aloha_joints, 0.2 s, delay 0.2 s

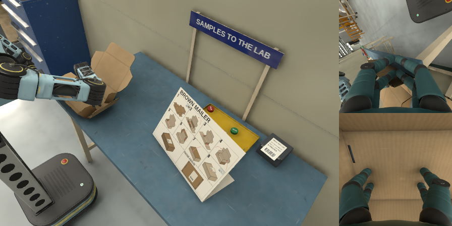R joints 60 19 -97 90 61 -75 -16, 391 -22 16, 0 0 -100, -5 100 0, 101, tips 18 -58 132, 19 59 132, -19 58 132, -19 -59 132. L joints 12 81 -73 111 148 -31 -153, 237 197 29, 4 -82 -57, 40 54 -74, 0, tips 18 5 130, 19 -8 130, -19 -5 130, -19 8 130. Torso joints 775. Base. Camera 18 -972 956, 51 45 -73, 71 -70 6
[0.204, 1.417, -1.276, 1.943, 2.582, -0.549, -2.672, 0.00, 0.018, 0.005, 0.130, 0.019, -0.008, 0.130, -0.019, -0.005, 0.130, -0.019, 0.008, 0.130, 1.054, 0.336, -1.688, 1.577, 1.066, -1.306, -0.278, 0.90, 0.018, -0.058, 0.132, 0.019, 0.059, 0.132, -0.019, 0.058, 0.132, -0.019, -0.059, 0.132, 0.775, 0.000, 0.000, 0.000]

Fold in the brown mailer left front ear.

[0.394, 1.305, -1.293, 1.871, 2.406, -0.603, -2.232, 0.00, 0.018, 0.004, 0.130, 0.019, -0.004, 0.129, -0.019, -0.001, 0.129, -0.019, 0.005, 0.129, 1.043, 0.333, -1.698, 1.557, 1.058, -1.291, -0.285, 0.90, 0.018, -0.059, 0.132, 0.019, 0.058, 0.132, -0.019, 0.058, 0.132, -0.019, -0.059, 0.132, 0.774, 0.000, 0.000, 0.000]
